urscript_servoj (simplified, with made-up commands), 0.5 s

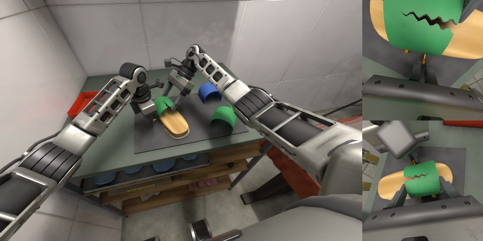R joints 63 13 -35 48 -103 100 -84, 557 -92 70, -18 59 -78, 96 29 0, 78. L joints 57 0 -48 69 43 -105 155, 507 0 29, 3 -7 -100, -95 -30 -1, 11. Torso joints 416. Camera 114 -21 429, 66 -19 -73, -27 -96 0
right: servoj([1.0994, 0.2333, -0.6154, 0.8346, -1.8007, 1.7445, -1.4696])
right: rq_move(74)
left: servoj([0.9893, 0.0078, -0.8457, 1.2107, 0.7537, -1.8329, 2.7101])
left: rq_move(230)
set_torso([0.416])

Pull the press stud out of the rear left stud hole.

right: servoj([1.0836, 0.2330, -0.6205, 0.8209, -1.8116, 1.7264, -1.4896])
right: rq_move(95)
left: servoj([0.9535, 0.0430, -0.8373, 1.2573, 0.7593, -1.8249, 2.7002])
left: rq_move(195)
